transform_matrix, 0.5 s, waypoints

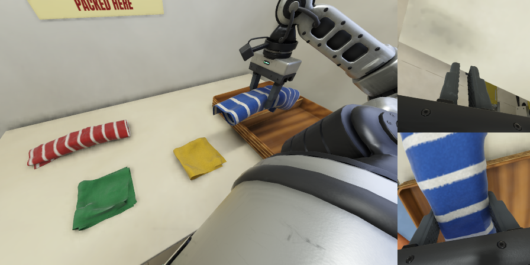R 236 -444 181, 0 0 -100, 96 -29 0, 60. L 328 314 133, -1 0 -100, -3 -100 0, 14. Base. Head -43 46. Camera 99 -55 403, 51 -48 -72, -68 -73 0
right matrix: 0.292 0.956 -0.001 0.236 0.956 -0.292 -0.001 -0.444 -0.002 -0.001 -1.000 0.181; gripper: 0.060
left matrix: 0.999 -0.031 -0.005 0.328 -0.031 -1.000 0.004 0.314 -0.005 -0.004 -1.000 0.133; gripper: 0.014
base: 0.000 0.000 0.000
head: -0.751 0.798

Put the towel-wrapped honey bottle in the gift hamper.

right matrix: 0.292 0.956 -0.002 0.186 0.956 -0.292 -0.004 -0.489 -0.004 -0.001 -1.000 0.181; gripper: 0.051
left matrix: 0.999 -0.031 -0.005 0.328 -0.031 -0.999 0.004 0.314 -0.005 -0.004 -1.000 0.132
head: -0.750 0.798
